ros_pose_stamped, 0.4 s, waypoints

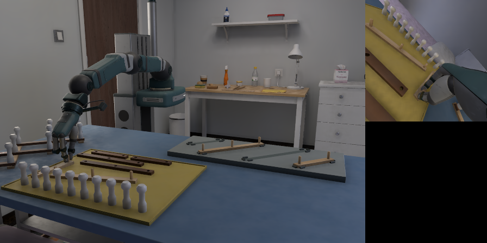R 81 -803 812, 0 0 -100, 1 -100 0, 0, tips 15 36 125, 16 55 126, 7 44 74. Base. Camera 713 -1551 1127, -32 92 -22, 95 32 -1
pose: {position: {x: 0.0808, y: -0.8031, z: 0.8117}, orientation: {x: 1.000, y: 0.004, z: 0.000, w: 0.001}}
gripper: {position: 0.0000}
thumb: {thumb_x: 0.0150, thumb_y: 0.0355, thumb_z: 0.1248}
index: {index_x: 0.0162, index_y: 0.0550, index_z: 0.1259}
middle: {middle_x: 0.0067, middle_y: 0.0440, middle_z: 0.0743}
base: {forward: 0.0000, left: 0.0000, turn_left: 0.000}

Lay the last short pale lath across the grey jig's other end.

pose: {position: {x: 0.0808, y: -0.8032, z: 0.8151}, orientation: {x: 1.000, y: 0.003, z: 0.000, w: 0.001}}
gripper: {position: 0.0005}
thumb: {thumb_x: 0.0159, thumb_y: 0.0385, thumb_z: 0.1235}
index: {index_x: 0.0169, index_y: 0.0520, index_z: 0.1242}
middle: {middle_x: 0.0067, middle_y: 0.0440, middle_z: 0.0690}
